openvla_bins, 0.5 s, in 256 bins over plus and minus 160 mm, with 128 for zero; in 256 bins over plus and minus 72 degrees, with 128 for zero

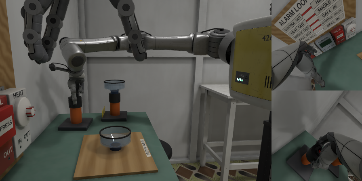R -283 46 902, -1 98 18, -21 -18 96, 55, tips 13 16 134, 27 87 136, 7 87 135, -11 44 64. L -55 -51 254, 0 98 19, 98 -4 21, 104, tips 9 10 133, 25 -112 135, 7 -113 135, -11 -113 131. Base. Camera 347, 1 -98 -19

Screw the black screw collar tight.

128 127 128 128 64 115 148 128 125 128 128 131 128 128 131 128 128 128 128 129 128 128 128 128 128 255 128 128 128 128 128 128 128 128 128 128 128 128 128 128 128
